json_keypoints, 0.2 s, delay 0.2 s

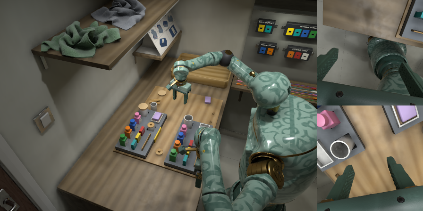R 550 -176 193, 0 0 -100, 97 -26 0, 60. L 318 266 230, 0 0 -100, 0 -100 0, 110. Base. Camera 267 797 1058, 29 -68 -67, -93 -37 -3
{"right": {"points": [550.7, -175.9, 313.4, 511.7, -166.0, 193.5, 588.8, -186.5, 193.3]}, "left": {"points": [318.3, 265.8, 350.2, 318.2, 200.8, 230.2, 318.1, 330.8, 230.2]}, "base": [0.0, 0.0, 0.000]}

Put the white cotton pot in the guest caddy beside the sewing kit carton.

{"right": {"points": [637.7, -228.8, 306.0, 598.4, -220.1, 186.1, 675.5, -240.6, 185.9]}, "left": {"points": [318.6, 265.8, 350.2, 318.5, 200.8, 230.2, 318.4, 330.8, 230.2]}, "base": [0.1, 0.1, 0.000]}
